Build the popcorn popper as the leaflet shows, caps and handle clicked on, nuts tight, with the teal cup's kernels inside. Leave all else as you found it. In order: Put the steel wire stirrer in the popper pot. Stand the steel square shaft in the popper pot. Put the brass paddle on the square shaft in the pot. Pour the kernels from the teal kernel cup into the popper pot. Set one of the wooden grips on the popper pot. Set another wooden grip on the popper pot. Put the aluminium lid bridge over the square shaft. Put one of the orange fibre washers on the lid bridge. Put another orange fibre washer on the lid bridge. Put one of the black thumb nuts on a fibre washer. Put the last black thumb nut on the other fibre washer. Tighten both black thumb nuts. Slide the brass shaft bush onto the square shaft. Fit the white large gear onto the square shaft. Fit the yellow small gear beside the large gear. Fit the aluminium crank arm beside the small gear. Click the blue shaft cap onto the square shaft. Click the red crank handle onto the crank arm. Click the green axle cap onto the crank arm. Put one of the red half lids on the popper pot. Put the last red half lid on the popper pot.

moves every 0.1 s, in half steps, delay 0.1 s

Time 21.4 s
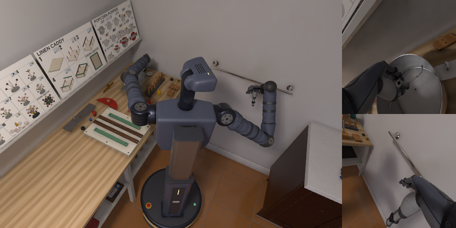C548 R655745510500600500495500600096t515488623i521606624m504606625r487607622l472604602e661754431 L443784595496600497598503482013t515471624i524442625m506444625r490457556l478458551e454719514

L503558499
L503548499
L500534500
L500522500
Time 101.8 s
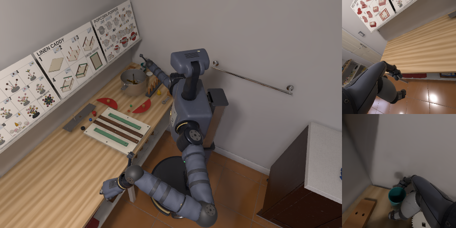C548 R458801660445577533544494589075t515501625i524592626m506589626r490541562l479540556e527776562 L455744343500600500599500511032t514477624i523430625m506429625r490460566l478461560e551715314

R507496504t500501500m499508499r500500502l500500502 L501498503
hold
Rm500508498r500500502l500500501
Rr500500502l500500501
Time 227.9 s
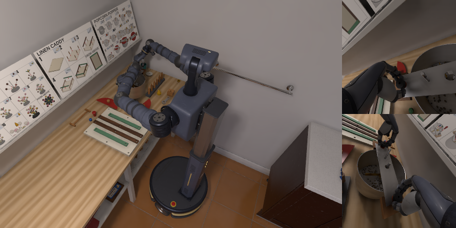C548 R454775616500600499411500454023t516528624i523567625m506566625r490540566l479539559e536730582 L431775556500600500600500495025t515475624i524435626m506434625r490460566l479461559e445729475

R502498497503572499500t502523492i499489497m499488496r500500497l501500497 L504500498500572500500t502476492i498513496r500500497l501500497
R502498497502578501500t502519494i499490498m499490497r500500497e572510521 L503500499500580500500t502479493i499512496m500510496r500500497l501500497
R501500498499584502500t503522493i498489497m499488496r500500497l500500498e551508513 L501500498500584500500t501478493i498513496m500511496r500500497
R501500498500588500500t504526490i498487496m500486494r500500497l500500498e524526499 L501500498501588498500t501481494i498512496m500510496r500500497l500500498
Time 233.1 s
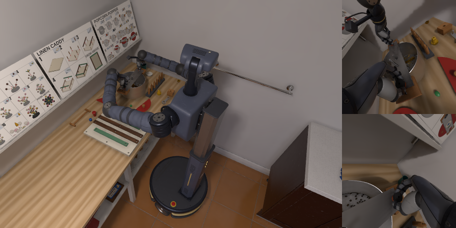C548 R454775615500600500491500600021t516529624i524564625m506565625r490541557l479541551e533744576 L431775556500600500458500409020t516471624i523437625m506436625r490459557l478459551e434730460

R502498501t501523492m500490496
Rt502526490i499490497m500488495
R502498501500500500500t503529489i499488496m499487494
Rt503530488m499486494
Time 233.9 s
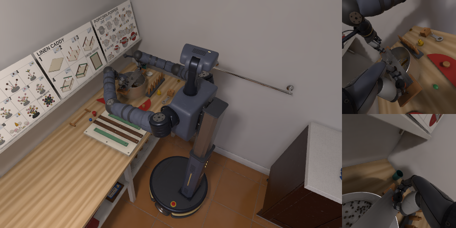C548 R454775615500600500505500600021t515529624i524564625m506565625r490543556l478542551e531743575 L431775556500600500446500416021t514472624i523437625m506435626r490457556l478459551e435730461

R500498500500488500500t500498500i500502500m500502500 L499500497500490500500t500502500i499498500m500498500
R500498500500484500500t500498500i500503500m500504500 L501500498500486500500t500503500i499497500m500498500
R500500500500460500500t500497500i500504500m500504500 L500500500500462500500t500504500i499497500m500497500
R500500500499434502500t499495500i500505501m500505500r500500503l500499504 L500500500500434500500t500505500i500493500m500494499r500502504l500500503e476488459
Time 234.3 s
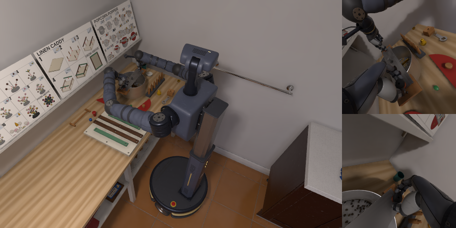C548 R454775616500600501497499600026t516525625i524566625m506567625r490543556l478542551e533744576 L431775556499600500453500412026t514474624i523434625m506432626r490457556l478459551e434731459

R503500499499420502500t499495500i500504501r500499504l500499503 L503498499501420498500i501494499m500496499r500501504l500501503
R501500498499418502500t499498500i500503500r500498507l501498506 L504498500501420498500i501497500r500502507l501502506e490506478
R501502498500416500500r500499504l500499503e555496522 L502500501500418500500l500501503
R499500497500412500500t500501500r500501503l500500503 L500502500500412500500t501500500r500501505l500500503e507510511
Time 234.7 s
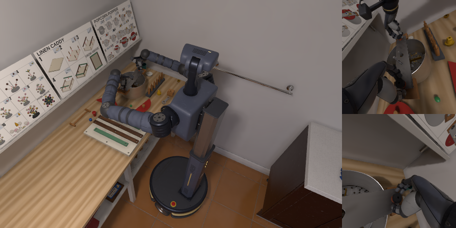C548 R454775616500600500441500581036t515520625i524571625m506572625r490541562l479540556e548745582 L431775556500600500511500401036t514479624i524427625m506427625r490459562l479460556e430730452

R500498500499408502500r500500502l500500502e536480518 L501498503500408500500r500500502l500500502
R500500500498404503500r500500502l501499502 L502500501500406500500r500500502
R502498501499404502500l501500501 L501498503500404500500
R500498500499406502500t500506500i500496500m500495500r500499502l501500501 L501500503500406500500t500496500i500505500m500504500l501501501e539496566
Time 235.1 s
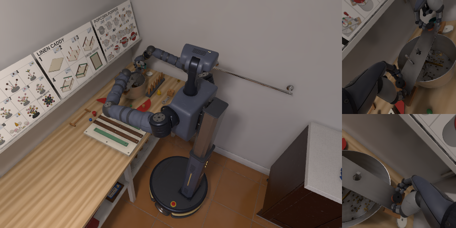C548 R455775616501600501406500534036t515521625i524572625m506572625r490541564l478539558e552742584 L431775556500600500564500423036t515479624i524428625m506427625r490460565l478460558e432731457

R497498501499414502500l500500501 L500502500498414499500
R498500499499420502500t500505500i500496500m500495500 L499502497497420501500t500496500i500505500m500504500
R499500497499430502500t500505500i500496500m500495500 L501500498497430501500t500497500i500505500m500504500e546488559
R499498497500458500500t500505500i500496500m500495500 L503500499497458501500t500497500i500505500m500504500
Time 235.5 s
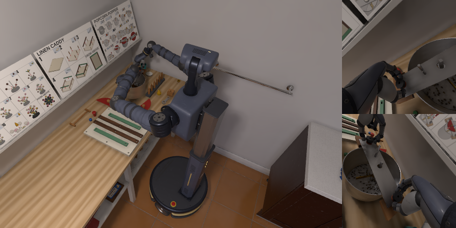C548 R455775616500600500406500465025t515527625i524568625m506567625r490540566l479539560e538735581 L431775556500600500599500483027t515475624i524433625m506432625r490460566l479461559e443730473

Rt500501500i499500500m500499500 Li500501500m500504501
Rt501514496i499495499m500495498r500500498l500500499 L502500497500498500500t500501500i500502499m501500500
R500500500500508500500t502525491i498490497m499490495r500500497l501500497 L502500497500506500500t501489498i499507498m500505498r500500498l500499499
R500500500500534500500t503531487i498485495m499486493r500500497 L501500498498534499500t502477493i498513496m499511495r500500497l500500498
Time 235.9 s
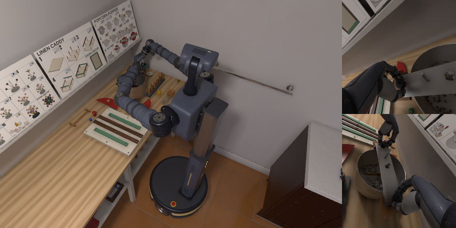C548 R455775616500600500411500455022t515528625i523566625m506565625r490540565l478539559e535733581 L431775557499600500600501495025t515474624i524435626m507433626r490460566l479461559e444729474

R501498498500560500500r500500497l501501497 L501500498498562499500t503471489i497517495m499514494r500500497l501500497e458494450
R499498497500576500500t503526490m500487495r500500497 L501500498501576498500r500500497l501500497
R499498497500586500500t502521493i499488497m500489496r500500497l500500498e553546502 L499500497501586498500t502472489i497517494m500514494r500500497
R498498496502594501500t503526491i499486496m500487495r500500497l500500498e524562484 L499500497501594498500r500500497l500500498
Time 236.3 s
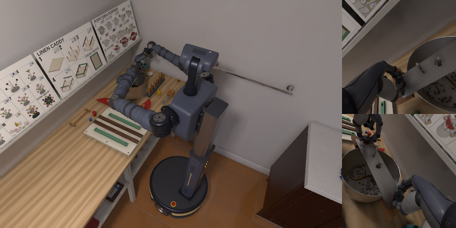C548 R455775616500600500400500490020t515530624i523566625m506564625r490540562l479540556e546739584 L431775557500600499591500459020t516471624i524436626m506435625r490460563l479461556e438728466

R499498497500596500500t504529489i498485495m500486494l500500498e500560474 L499500497500596500500r500500497l500500498
R498498499500596500500t505531488m500485494r500501497l500501498 L499500497500596500500
R498500499500594500500i497485495l500501498 L499500497501594498500i498517494r500499497l500499498
R498498499501590498500 L499500497501590498500
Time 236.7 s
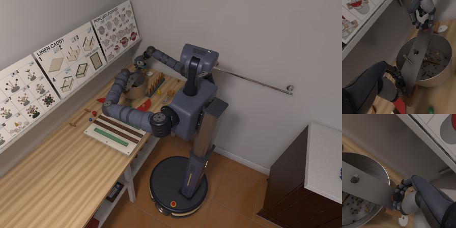C548 R454775616500600500417500556020t513530624i524565625m506564625r490540558l479540553e548750580 L431775556499600499544499410020t515471624i523436625m506435625r490460559l479461554e431729454

R498498499501586498500r499501499l500501499 L498500499501586498500
R500498500501586498500 L498500499501584498500r499499499l500499499
R500498500501586498500 L498500499501584498500e518500539
R499498502499580497500t507531487r500501499 L498500499501578498500
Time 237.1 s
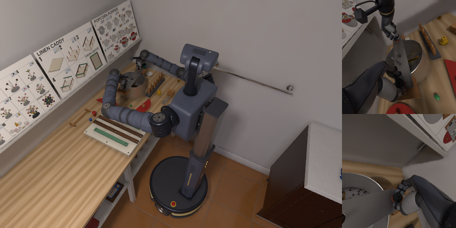C548 R454775616499600500475499597020t513529624i524565625m507564625r490542557l478542551e535751574 L431775556500600500474499404020t515471624i524437625m506435625r490459557l478459552e432731457

R500498500499550497500 L500500500502550501500r500498499l500499499
R500498500 L500500500502520501500
hold
R500498500500500500500
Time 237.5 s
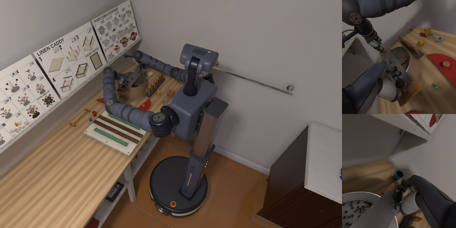C548 R454775616500600500504500600020t514529624i524565625m507564625r490542556l478542551e529749571 L431775556500600501446500416020t515471624i524437625m506435625r490457556l478458551e435731461

hold
Rt504524492i498489497m499489496 Lt502478493i498512496m499511496
R500498500500496500500t501508498i499496499m500496499 L500500500500496500500t500492498i499504499m500504499
R500498500500494500500t500499500i500501500m500501500 L500500500500492500500t500501500i500499500m500499500
R500500500498492499500t500498500i500502500m500502500 L500500500500490500500t500502500i500498500m500498500
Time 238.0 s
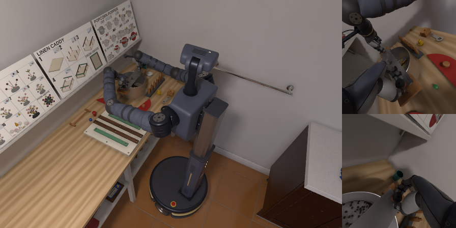C548 R454775616500600501503499600021t514529625i523566625m506564626r490542556l478542551e529749571 L431775556500600501447500415021t515472624i525437625m506435625r490457556l478458551e435731461

R500500500498486499500t500498500i500503500m500503500 L500500500500486500500t500502500i500497500m500497500
R500500500500460500500t500497500i500504500m500504500 L500500500500460500500t501503500i500496500m500496500
R501500498500434500500t500493500i500506500m500507500r500500503l500499501 L500500500498434499500t501506500i499493500m500495500r500502503l500502504e476484459
R503500499500422500500t500495500i500503500r500499504l501498505 L503498499500422500500t500504500m500497500r500502506l500501503e478484463
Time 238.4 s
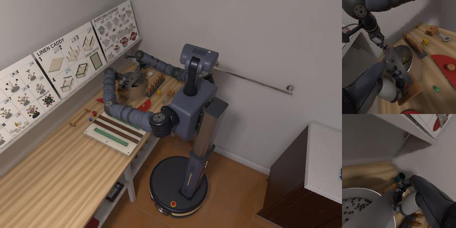C548 R454775616500600500481500598030t514525625i524570625m506569626r490542556l478542551e536751574 L430775556500600500468500405029t515475624i525432626m506430625r490457556l478458551e431730455

R503498499499418502500m500503500r500500505l500499504 L503498499500420500500t500502500r500502506l501502506e490504478
R503500499499418502500t501500500r500499504l500499502 L503500499501418498500r500500502l501500503e500516493
R500500500499414502500m500499500r500500503l500500502 L499500502500412500500r500500502l500500503
R500500500499408502500 L501500503500408500500r500501503l500500502
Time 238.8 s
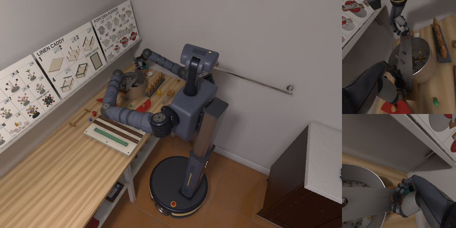C548 R454775616500600501429500570037t515521625i523572625m506573626r490541562l478540555e547751579 L431775556500600500526500404036t515479624i524428626m506428625r490459562l479460556e430731453

R502500501499404502500r500500502e516474519 L501498503500404500500
R502500501499402502500r500500502l500500502 L502498501499402502500r500500502
R501498503499406502500t500506500i500495500m500494500r500499503l501499503 L500500500499404502500t500495500i500506500m500505500r500499502l501501501
R500500500499414502500r500499502 L500500500499412502500
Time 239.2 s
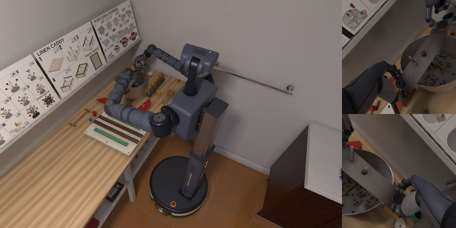C548 R455775616500600500400500507036t515521625i523572625m506572626r490541565l478540558e546745581 L431775556500600500582500443035t515478624i524428626m506428625r490460565l478460558e436731464

R500500500500420500500t500506500i500495500m500494500 L498502499498420499500i500506500m500505500e546490566
R500500500500432500500t500505500i500495500m500499499 L501502498498432499500t500497500i500506500m500505500
R501498498500460500500t500505500i500494500 L501498498497460501500t500497500i500501500m500500499e529488537
Rt499502499i500499499m500497499 Lt501494499i499504499m500503499r500500499
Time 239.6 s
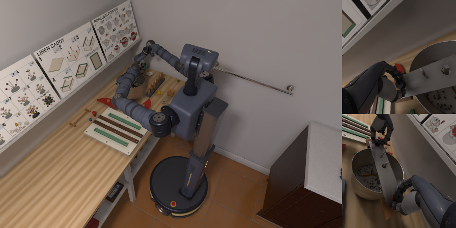C548 R454775616500600500410499456024t516527625i524566626m506567626r490540566l479539560e534735579 L431775556500600500600500494024t514474624i524435626m506434626r490459566l479461559e444729475

R501498498t500514496i499494498m500491498r500500498l500501498 Lt503482495i498509497m500509497r500500497l500499498
R500500500500510500500t502523492i498489496m500488496r500500497l501500497 L501500498500510500500t504472490i498515495m499514495l500500497
R500500500500538500500r500500497l501500497 L501500498500538500500t504472489i498516494m499513494r500500497l501500497
R501498498500562500500t502523492i499490497m499488496r500500497l501500497 L501500498500562500500t504471489i498518494m499514494r500500497l501500498e458496450
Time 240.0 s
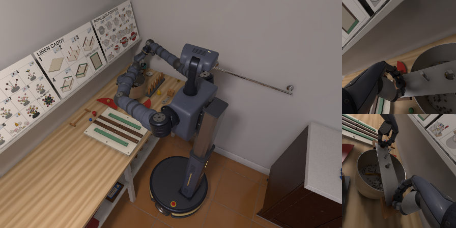C548 R454775616500600500410500456021t516529624i523565625m507566625r490541564l479539558e534736579 L431775556500600500600500493021t515471624i524435626m506436625r490459564l479461557e444729474

R499498497500576500500t502523492i499489497m499487495r500500497e557564500 L501498498500578500500r500500497l501499498
R499500497500592500500t503526490i498488496m499486494r500500497l500500498e531576479 L500498500501592498500r500500497l500500498
R500500500500602500500t504530488i498486496m499484493r500500497l500500498e515568472 L501500498501602498500r500500497l500500498
R500498500500602500500l500500498 L501500498501602498500
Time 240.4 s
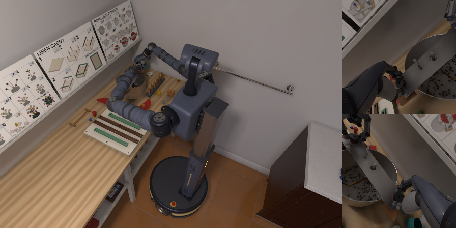C548 R454775616500600500402500519020t515530624i524564625m506566625r490540560l479539555e545753577 L431775556500600499575500434020t515471624i525436625m505437624r490460560l479460554e433728458

R500498500501598498500r500501497l500501498 L501500498500596500500r500499497l500499498
R502500501500594500500 L501500498501590498500
R502498501500588500500 L501500498501586498500
R502498501501586498500i497486495r500501499l500501499 L501500498501586498500r499499499l500499499
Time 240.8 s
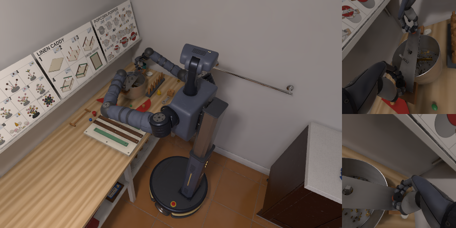C548 R454775616499600500438500578020t516530624i524564625m506565625r490541557l479540552e540756573 L431775556500600499515500401020t515471624i525435626m505437624r490459557l479459552e430730452

R502500501501584498500 L501500498500584500500e513506525
R502500501501584498500 L499500497500584500500
R502498501501572498500t502530488r499501499l500501499 L501500498500572500500r500499499
R502498501501540498500 L501500498499540497500
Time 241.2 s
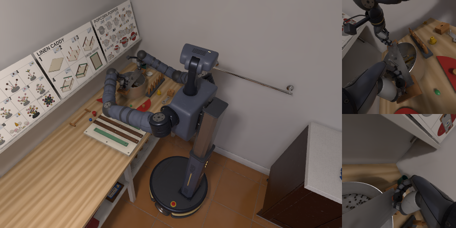C548 R454775616500600500494500600020t516530624i523564625m505565625r490542557l478541551e528753567 L430775556499600500456500410020t516471624i525435626m505436625r490458556l478459551e434731460

hold
hold
R503498499500494500500t501526490i499488496m500487495 L501498498500496500500t502476491i496516495m500511496
R503498499500490500500t500511497i499495499m500494498 L501498498500492500500t501489497i498507498m500505498e493494493
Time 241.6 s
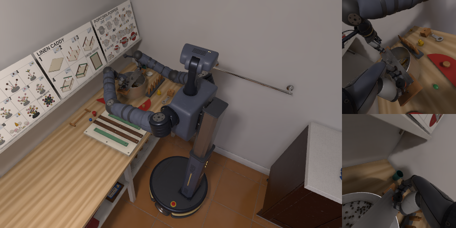C548 R454775616500600500505500600020t516530624i523564625m505565625r490543556l478542551e527753567 L430775556500600500446500416020t515471624i525435626m505436625r490458556l478459551e435731461

R502498501500490500500t500499500i500501500m500501500 L501500498500490500500t500501500i501500500m500499500
R502498501500484500500t500498500i499502500m500502500 L501500498500486500500t500502500i501498500m500498500
R501500498500458500500t499498500i500503500m500503500 L501500498500460500500t501503500i501497500m500498500
R501500498500432500500t499497500i500504500m500504500 L501500498499434502500t501503500i500496500m500497500
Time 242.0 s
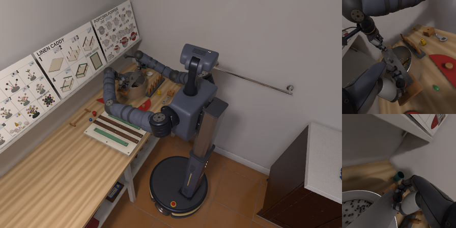C548 R454775616500600501494499600025t517526625i523566625m506566625r490543556l478542551e530754568 L430775556500600500456500410025t515473624i525433626m505434625r490458556l478459551e432730457

R503500499499420502500t498493500i500506500m500506500r500500503l500499503 L503498499500422500500t500506500i499494500m500494500r500500503l500500502
R503498499499418502500t499495500i500504500m500504500r500499504 L504498500500420500500i499496500m501494500r500501504l500501503e490502478
R500500500499416502500r501497504l501498506 L503500502500418500500t500503500m501497500r500503504l501502506e500512496
R498500499499410502500t499500500m501500500r500499505l500499503 L501500503501412498500r500501505
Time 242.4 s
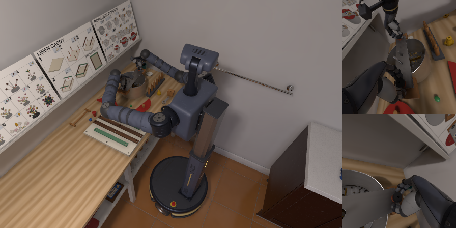C548 R455775616501600501441500581036t516521625i523572625m506572625r490542559l478541553e541756573 L431775556499600500511500401036t515479624i524427626m506427625r490458559l478459554e430730452

R500498500499406502500r500499505l500500503 L499498502500408500500i499500499l500500503
R500498500499402502500r500500504l500500502 L500498500500404500500r500500504l500500502
R500498500499398502500e496458521 L502500501500400500500r500500502l500500502
R498498499498400503500t500506500i501495500m500495500r500500502l501499502 L501502503499400502500t500496500i500504500m500505500r500500502
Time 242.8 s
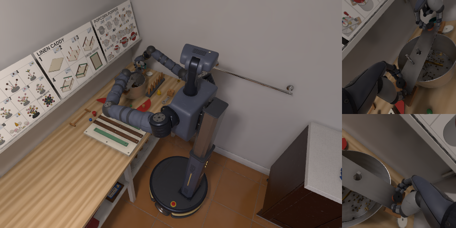C548 R455775616501600500403501525036t515521625i523572625m507572625r490540565l478540558e544751578 L431775556500600501571500430037t515479624i524428625m506427625r490460564l478460558e434731460

R500496500498410503500r500500501e462440512 L499500502497410501500l500501501
R497498501499420502500t500506500i500495500m500495500 L500500500498420499500t500496500i500504500m500505500
R499496502501436503500t500506500i500495500m500495500 L501500498497436501500t500497500i500504500m500505500e542484554
R499496497501464503500t500505500i500499500m500500499 L502500497497464501500t500497500i500504500m500505500
